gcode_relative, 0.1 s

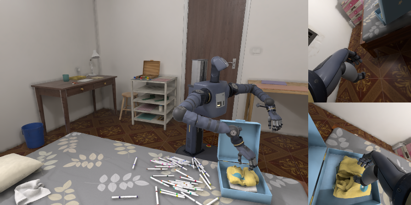R 510 -306 133, -11 9 -99, 96 25 -9, 39, tips 15 20 124, 21 74 125, 4 74 125, -12 75 122, -28 76 109. L 431 271 177, 6 -6 -100, -77 64 -9, 34, tips 15 -23 124, 21 -71 125, 4 -72 125, -13 -72 122, -28 -74 109. Base. Camera 933 -1333 791, -75 60 -28, 62 78 0

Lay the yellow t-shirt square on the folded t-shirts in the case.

T1 G91 G1 X-2.4 Y6.7 Z-2.2 A0.6 B-0.7 C3.3 S40.9
T1 M100 (middle) 0.0 0.9 0.0
T2 G91 G1 X0.0 Y0.0 Z0.0 A0.0 B0.0 C0.0 S33.3
